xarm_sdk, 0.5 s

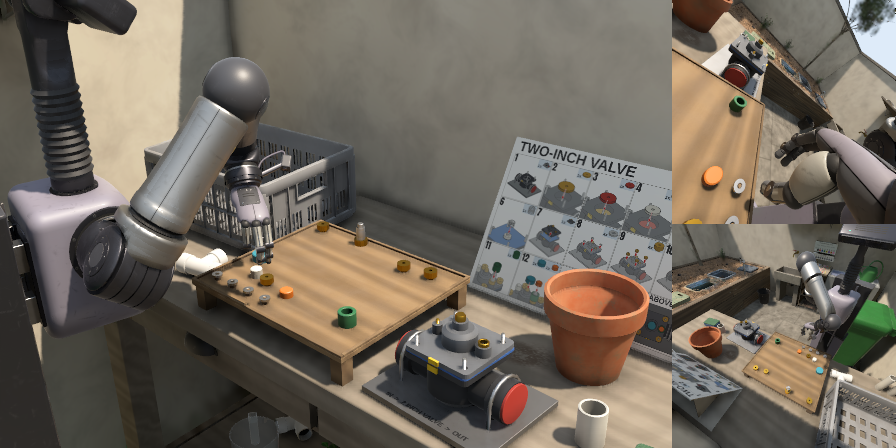R 330 -30 159, -1 -4 -100, -30 -95 4, 30, tips 13 18 105, 20 61 105, 5 61 105, -8 34 55. Base. Camera -179 -1133 768, 47 78 -42, 85 -53 -4
arm.set_servo_cartesian([330.0, -29.7, 158.7, 177.9, -0.2, -17.7])
arm.set_gripper_position(315)
arm.move_thumb(12.7, 18.2, 104.6)
arm.move_index(19.7, 60.8, 105.1)
arm.move_middle(5.2, 60.6, 105.4)
arm.move_ring(-8.2, 33.8, 55.3)
base.move(0.0, 0.0, 0.0)

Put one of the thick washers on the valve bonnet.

arm.set_servo_cartesian([329.6, -27.2, 113.8, 178.0, -0.2, -17.7])
arm.move_thumb(12.8, 17.5, 104.7)
arm.move_index(19.8, 60.8, 105.0)
arm.move_middle(5.2, 60.5, 105.5)
arm.move_ring(-8.2, 33.8, 55.4)
base.move(0.0, 0.2, 0.0)
